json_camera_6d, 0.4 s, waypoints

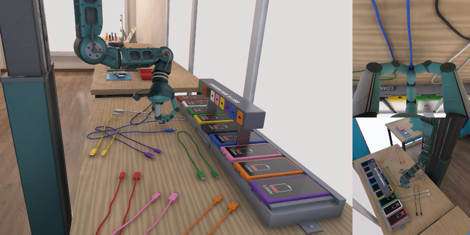R -40 15 1029, 14 91 39, 32 -42 85, 4, tips 0 -15 137, 14 8 137, -1 0 131. Base. Camera 412, 4 -93 -36
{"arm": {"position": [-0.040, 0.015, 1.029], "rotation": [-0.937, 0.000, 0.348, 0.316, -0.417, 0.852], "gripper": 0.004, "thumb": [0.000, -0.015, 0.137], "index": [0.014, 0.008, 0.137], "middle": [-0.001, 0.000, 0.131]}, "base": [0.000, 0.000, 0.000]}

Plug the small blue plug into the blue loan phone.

{"arm": {"position": [-0.038, -0.002, 1.018], "rotation": [-0.935, 0.005, 0.356, 0.316, -0.448, 0.836], "gripper": 0.000, "thumb": [0.000, -0.007, 0.132], "index": [0.003, 0.002, 0.129], "middle": [0.001, -0.001, 0.130]}, "base": [0.000, 0.000, 0.000]}
